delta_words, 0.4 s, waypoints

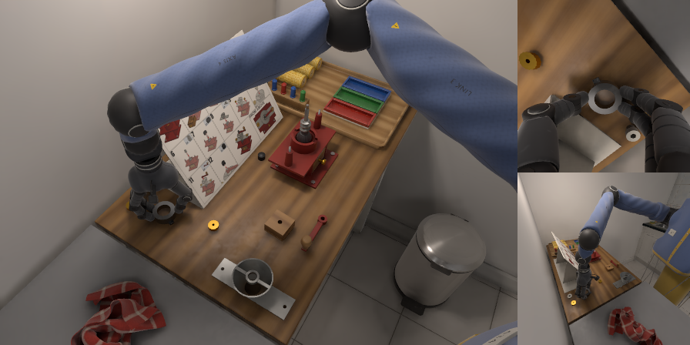R -240 845 577, 1 100 0, -99 1 -12, 49, tips 0 -36 176, 15 35 178, -15 35 178. Base. Camera 873, 0 77 64, 100 0 0

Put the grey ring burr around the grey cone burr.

R right 52 up 77 near 5 ccw 2 close 15t500512497i500491498m500491498 B500500500
